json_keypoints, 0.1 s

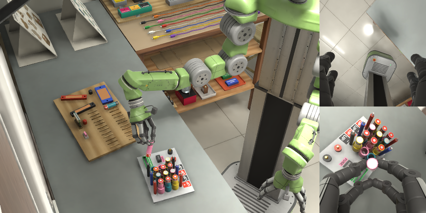R 574 -280 150, 26 54 -80, 93 10 37, 14, tips 19 -15 146, 18 15 147, -18 5 143, -18 -6 143. L 491 273 160, 0 0 -100, 31 -95 0, 126, tips 18 74 147, 18 -74 147, -18 -74 147, -18 74 147. Base. Camera 1392 463 1415, -55 -46 -70, -63 78 -1
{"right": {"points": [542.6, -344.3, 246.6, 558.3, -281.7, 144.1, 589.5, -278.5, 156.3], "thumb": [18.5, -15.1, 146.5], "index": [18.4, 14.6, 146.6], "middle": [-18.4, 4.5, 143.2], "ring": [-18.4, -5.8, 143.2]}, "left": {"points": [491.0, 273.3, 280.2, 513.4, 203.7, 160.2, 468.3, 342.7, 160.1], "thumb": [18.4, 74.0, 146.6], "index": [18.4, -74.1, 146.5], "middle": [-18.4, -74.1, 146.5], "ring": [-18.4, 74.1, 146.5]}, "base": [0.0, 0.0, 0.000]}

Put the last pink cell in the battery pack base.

{"right": {"points": [567.8, -301.6, 261.3, 568.1, -236.3, 160.1, 588.0, -236.7, 162.0], "thumb": [18.3, 5.6, 136.7], "index": [18.4, -15.3, 130.8], "middle": [-18.4, -14.3, 132.4], "ring": [-18.4, 12.8, 132.3]}, "left": {"points": [491.2, 273.6, 280.0, 513.5, 203.9, 160.1, 468.5, 342.9, 159.9]}, "base": [-0.1, 0.2, 0.000]}
